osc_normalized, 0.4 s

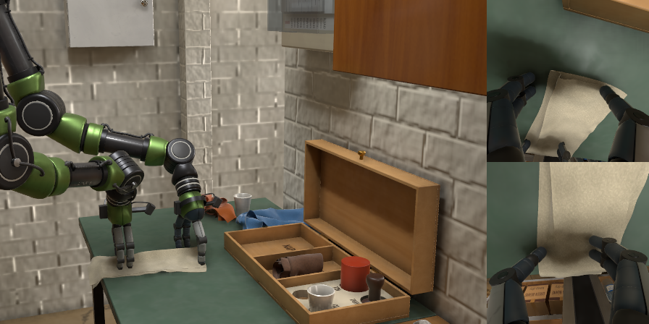R 352 60 17, 0 -2 -100, 0 -100 2, 64, tips 0 -41 145, 12 40 147, -12 40 146. L 522 39 17, 0 1 -100, 12 -99 -1, 98, tips 0 58 145, 12 -57 147, -12 -57 146. Base. Camera 109 -1396 586, 35 91 -23, 93 -36 0

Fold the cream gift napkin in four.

[0.000, 0.000, 0.000, 0.000, 0.000, 0.000, -0.02, 0.000, 0.000, 0.000, 0.000, 0.000, 0.000, 0.000, 0.000, 0.000, 0.000, -0.020, 0.085, -0.001, 0.000, -0.007, -0.18, 0.000, -0.078, 0.001, 0.000, 0.064, 0.001, 0.000, 0.064, 0.000, 0.000, 0.000, 0.000]
